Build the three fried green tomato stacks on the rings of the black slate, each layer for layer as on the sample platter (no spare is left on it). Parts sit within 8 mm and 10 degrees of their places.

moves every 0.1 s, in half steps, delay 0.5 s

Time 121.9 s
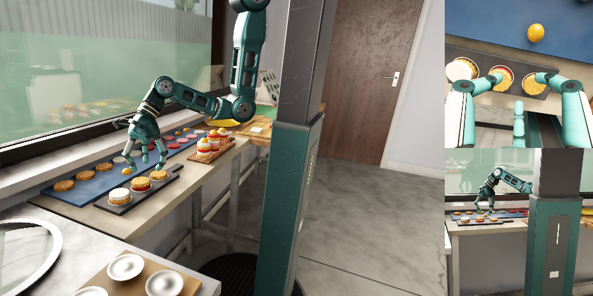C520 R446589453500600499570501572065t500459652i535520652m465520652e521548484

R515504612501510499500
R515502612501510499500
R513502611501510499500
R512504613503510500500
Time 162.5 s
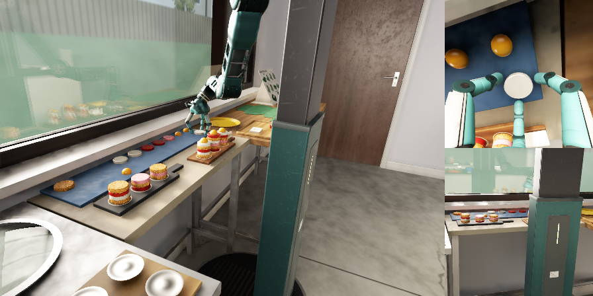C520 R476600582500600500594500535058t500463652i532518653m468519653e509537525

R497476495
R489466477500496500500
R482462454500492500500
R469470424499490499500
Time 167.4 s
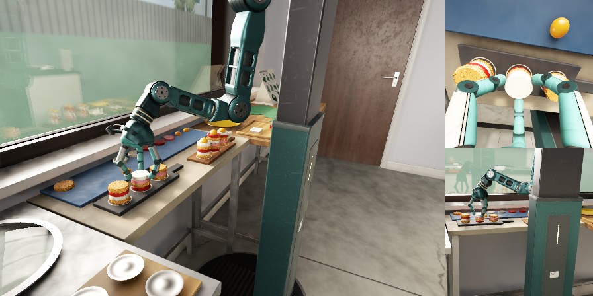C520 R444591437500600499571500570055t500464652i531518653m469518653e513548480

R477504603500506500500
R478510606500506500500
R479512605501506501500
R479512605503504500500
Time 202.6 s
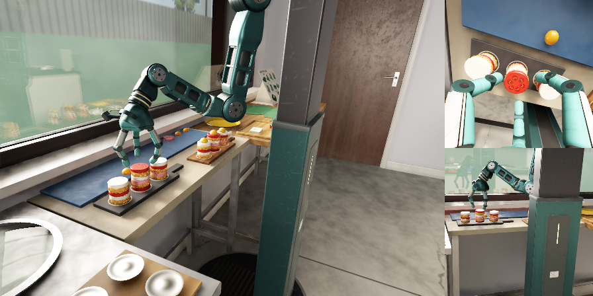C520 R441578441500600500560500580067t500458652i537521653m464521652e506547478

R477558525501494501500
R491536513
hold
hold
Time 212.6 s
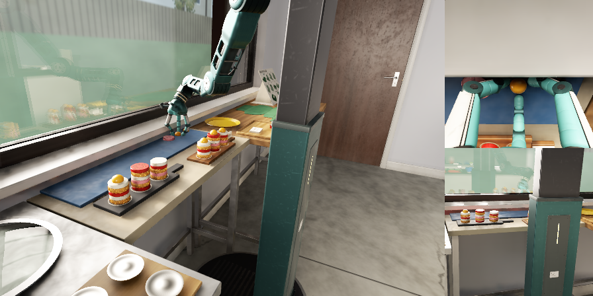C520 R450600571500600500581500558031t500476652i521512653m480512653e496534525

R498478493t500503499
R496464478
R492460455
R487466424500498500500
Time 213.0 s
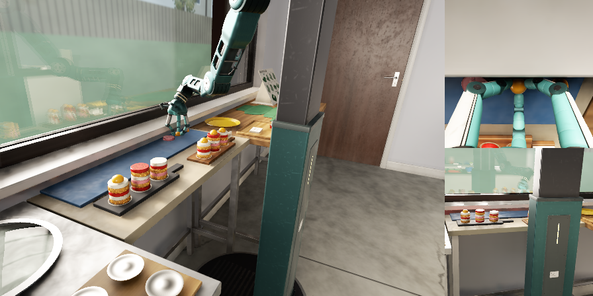C520 R450600571500600500581500558023t500479652i517510652m483510651e496534525

R483478399
R481486386500496500500
R481488386
R480488388
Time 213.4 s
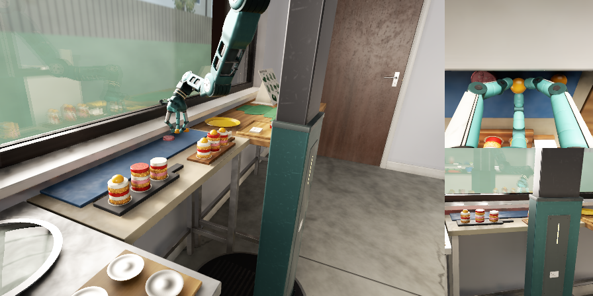C520 R449594567500600500581500558023t500479652i517510652m484509652e497536520

R480488388500498500500
R481490386
R482490388497498500500
R485488388497498500500
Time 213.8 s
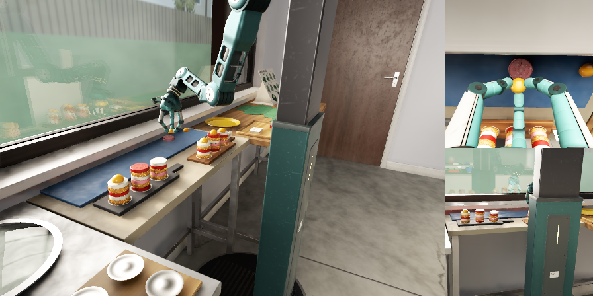C520 R445590545500600500580500560023t500479652i517510652m484509652e501543505

R491486387499498501500
R498486385499496501500
R505486386
R512484387
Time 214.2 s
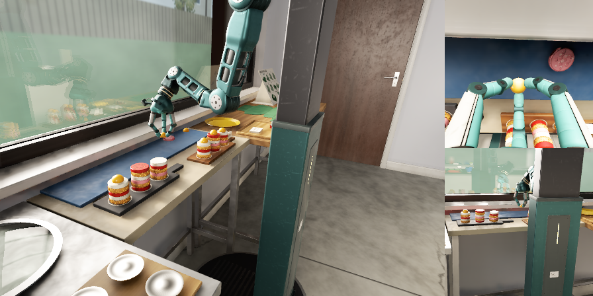C520 R441588522500600501579499561023t500479652i517510652m484509652e506546494

R521484387499498499500
R529482392
R536482393499498501500
R542482396499498501500
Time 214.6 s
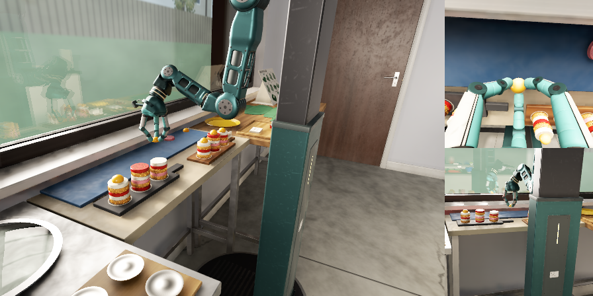C520 R440585499500600500578500563023t500479652i517510652m484509652e512548486

R542486398
R536494412499498499500
R527506430
R515518462
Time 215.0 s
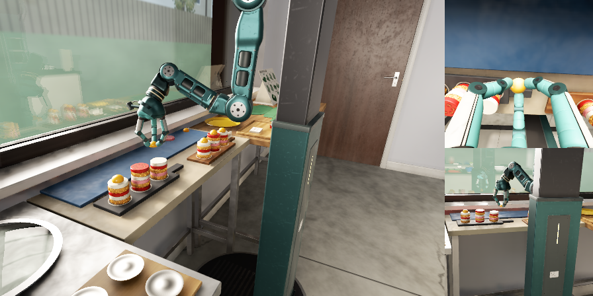C520 R445581476500600501577500563023t500479652i517510652m484509652e520548483

R506528487
R500526500
R499518501499498501500
R499510501
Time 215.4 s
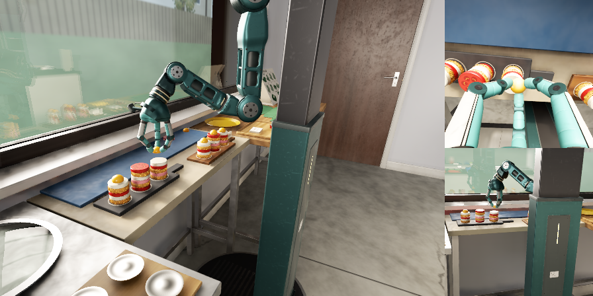C520 R452580458500600501576500564023t500479652i517510652m484509652e524548484

R500504500
hold
hold
R500502500500502500500t500502499i498499499m502499499
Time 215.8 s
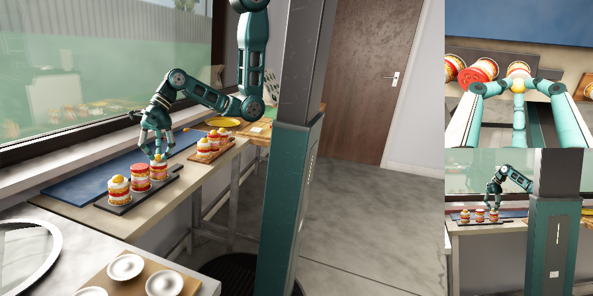C520 R453585456500600500576500565023t500479652i517510652m484509652e526548485

Rt500501500i499500500m500500501
R500500500500502500500t500499500i501501500m499501500
R500500500500502500500t500498500i502501500m498501500
R500498500t500497500i502501500m498501500
R500492500500502500500t500497500i503502500m497502500
R500476503t500494500i506503500m493504500
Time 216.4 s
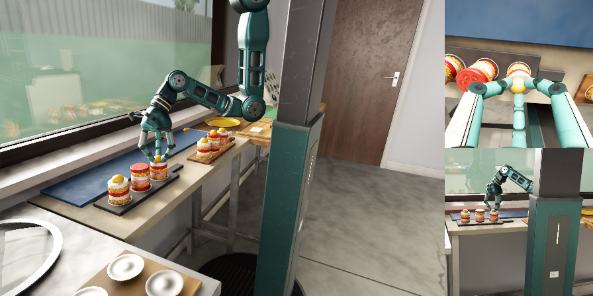C520 R453585456500600500577500564023t500479652i517510652m484509652e527548485

R500458508i506503500
R500442530
R500440554
R500464584501502499500
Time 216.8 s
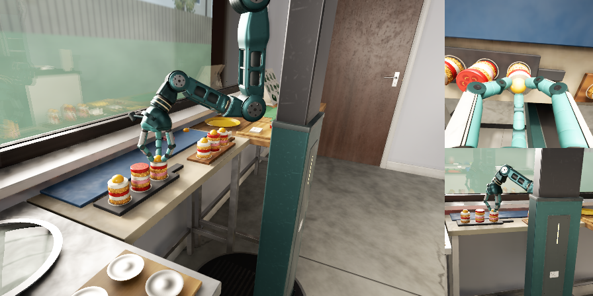C520 R453585456500600500577500564028t500476652i519511652m482510652e527548485

R503494605
R504514616
R505518617500502500500
R502518617
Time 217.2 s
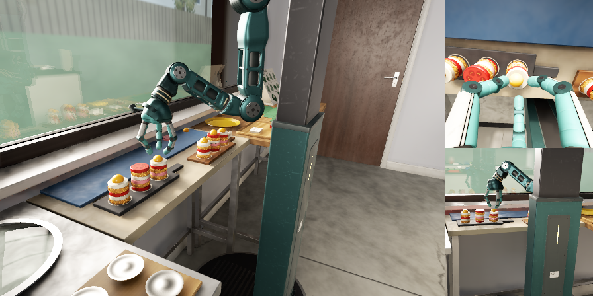C520 R453576460499600500578501563040t500471652i524514652m476514652e524548484

R501516616
R501518616501502499500
R502518617
R504516616
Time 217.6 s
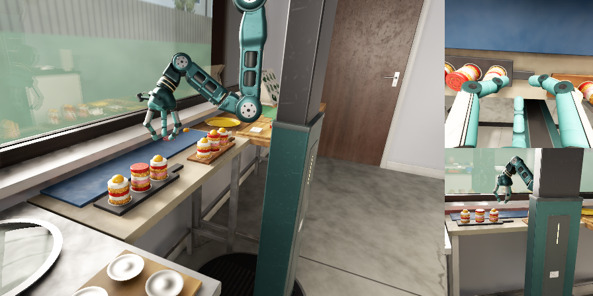C520 R454574481500600500578500562041t500471652i525514652m475514652e525548482

R504516616503502500500
R502516615
R502516617
R501516616501502499500
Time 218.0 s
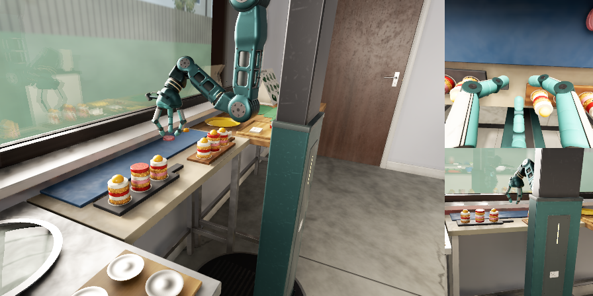C520 R455578505500600499579501561041t500471652i525514652m475514652e518548484

R504518616
R504518616
R504516616501502501500
R502516615
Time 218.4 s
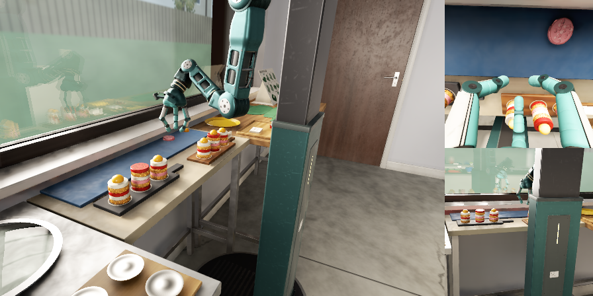C520 R456581528500600499580501561041t500471652i525514652m475514652e510547495

R502516615503502500500
R502520615501502499500
R502522612501502499500
R502524593
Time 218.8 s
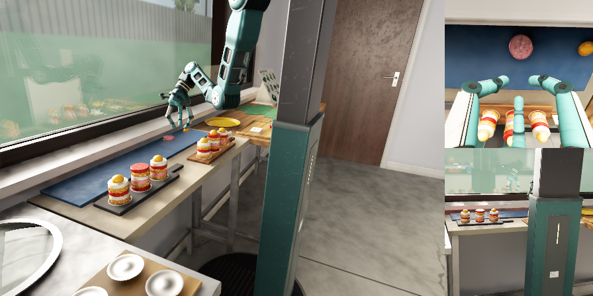C520 R457585552500600499580500560041t500471652i525514652m475514652e504542511

R502524569
R502516537
hold
hold
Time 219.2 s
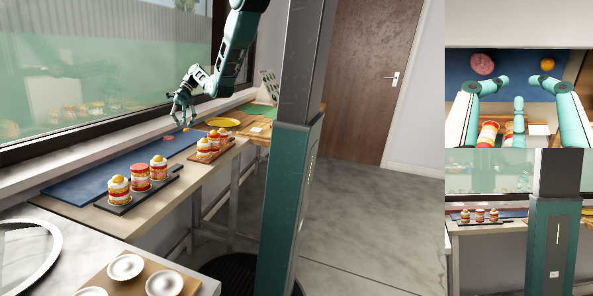C520 R457589576500600499581500559041t500471652i525514652m475514652e499531529

R500500497
R499504499
R500522500
R500538500
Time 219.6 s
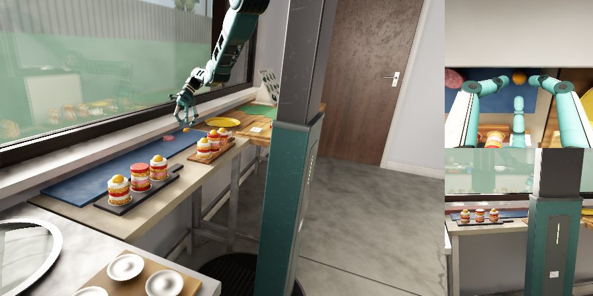C520 R458593589500600499581500558041t500471652i525514652m475514652e497523539

R500540500
R500528500
R500514500
hold
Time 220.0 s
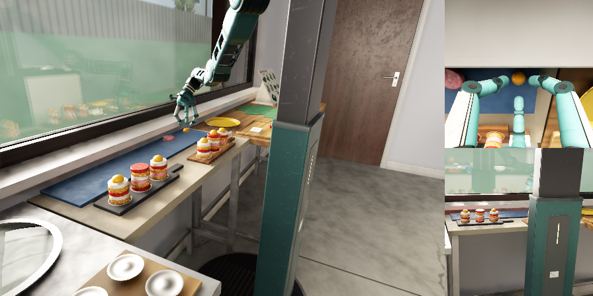C520 R458593588500600500581500558041t500471652i525514652m475514652e497523539

hold
hold
Rt500505500i496498500m504498500
Rt500511500i491495500m509495500
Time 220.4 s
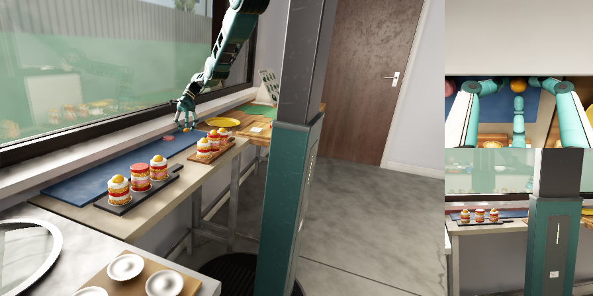C520 R458600589500600500581500558041t500471652i525514652m475514652e496521541

Rt500502500i498499500m502499500
Rt500504498i495497498m505497498
Rt500503500i498499500m502499500
Rt500504501
Rt500502501i498499501
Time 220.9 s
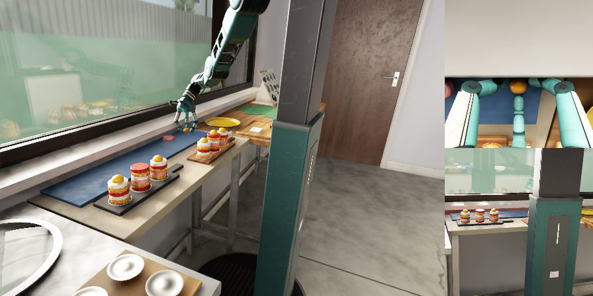C520 R458600589500600500581500558037t500473652i524514652m477514652e496521541

Rt500500499i499500500
Rt500503498i496498498m504498498
hold
R499496499t500504499i495497498m505497498
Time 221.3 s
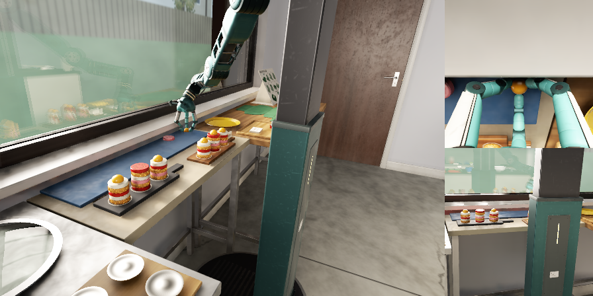C520 R458600589500600500581500558026t500479652i519511651m482511651e496521541

R498484496
R495470485
R491458465500498500500
R484462437500496500500
R476472409500494500500
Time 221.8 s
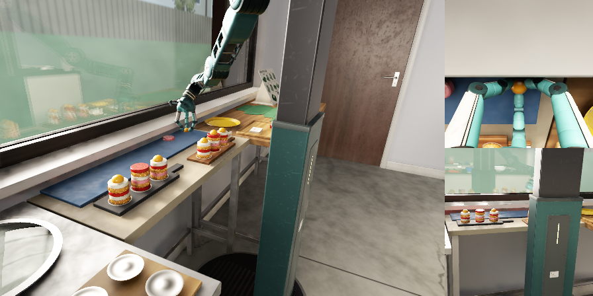C520 R458600588500600500581500558023t500480652i517510652m483510652e496521541

R471482388500494500500
R469488381500494500500
R468490383499494501500
R468488383497494500500
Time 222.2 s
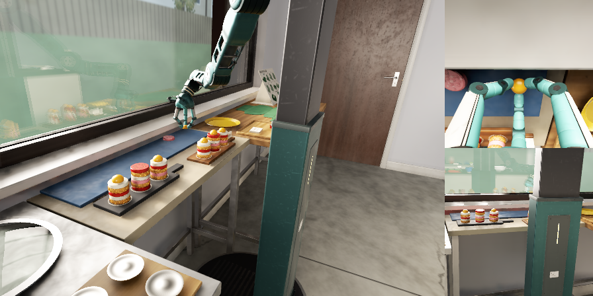C520 R456593582500600500580500559023t500480652i517510652m483510652e497529532

R468488386
R468488386500496500500
R469490384500494500500
R469490384499494501500
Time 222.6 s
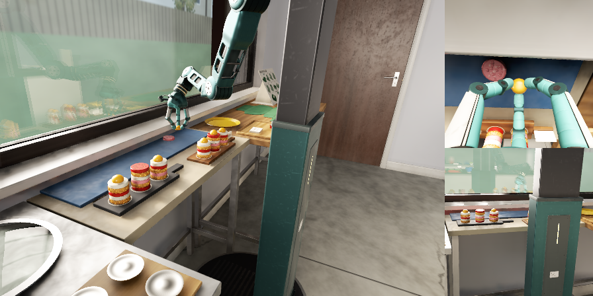C520 R450590559500600501578500563023t500480652i517510652m483510652e499539515

R468490386497494500500
R470488387497494500500
R471488385499494501500
R472488384499494501500
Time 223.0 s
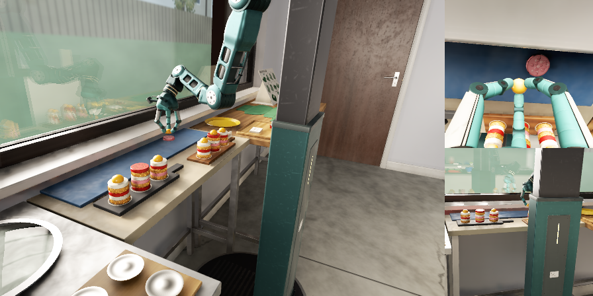C520 R443587535500600501575499566023t500480652i517510652m483510652e502544501

R472488384
R475488384500496500500
R478488384500494500500
R482488382499494501500
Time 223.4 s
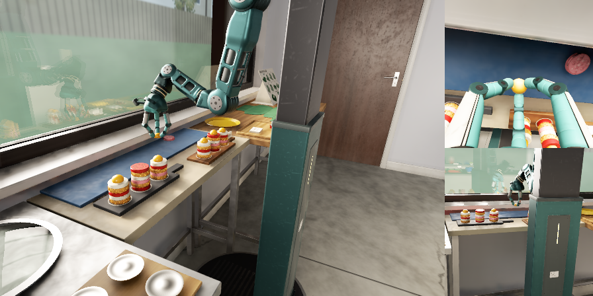C520 R436585512500600500573500569023t500480652i517510652m483510652e504546492

R486486383497494500500
R493484381497494500500
R503484382
R518484384499496501500
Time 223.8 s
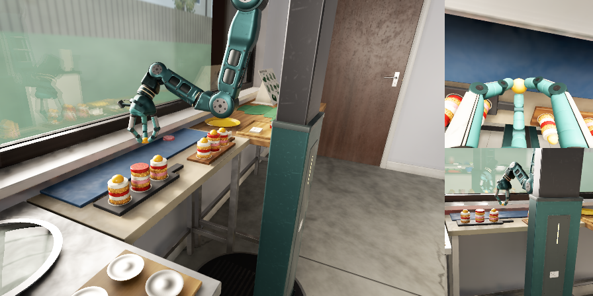C520 R431583488501600501570499571023t500480652i517510652m483510652e504547487

R535482392499494501500
R557482400500494500500
R565490416500494500500
R560500433
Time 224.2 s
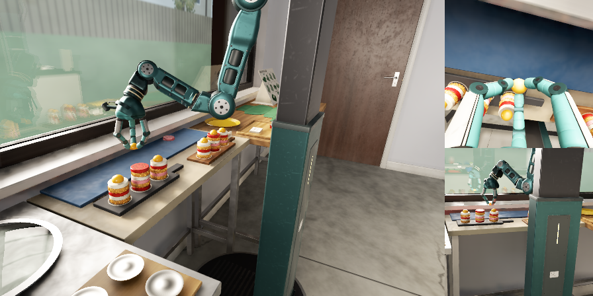C520 R429580463500600500567500574023t500480652i517510652m483510652e502546482

R539512457
R517524481
R503528494
R499524501
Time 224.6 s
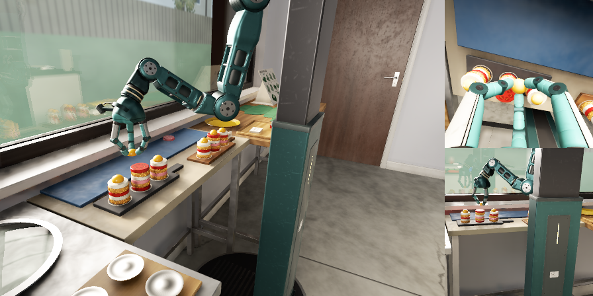C520 R439577443500600501564499576023t500480652i517510652m483510652e506547478

R500516503
hold
hold
hold
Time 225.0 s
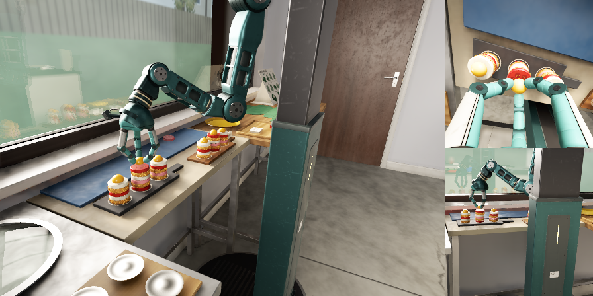C520 R444581437500600501564500577023t500480652i517510652m483510652e510547478

R500500500500498500500t500502499i497498499m503498499
Rt500501500i499499500m501499500
R500500500500496500500t500499500i501500500m499500500
Rt500498500i501501500m499501500
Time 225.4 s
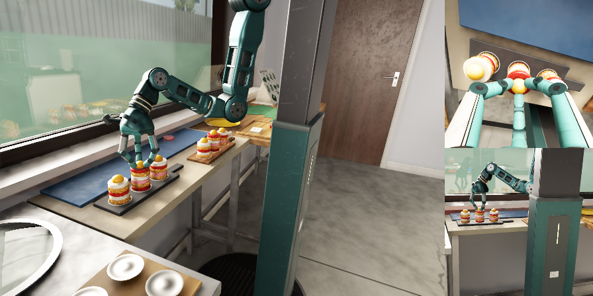C520 R444582437500600500564500577023t500480652i517510652m483510652e510547478

R499498499t500498500i502501500m498501500
R499492499t500497500i502501500m498501500
R496478502t500494500i505503500m495503500
R490464505t500489500i510506500m490506500
R472454513t500484500i514508500m486508500
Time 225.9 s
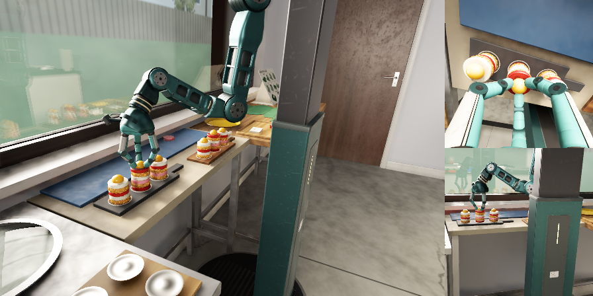C520 R444582437500600500562500578025t500480652i518510652m482510652e510547478

R450450520t500482500i516510500m483510500
R429454531500502500500t500484500i515509500m485509500
R417462536
R413468537
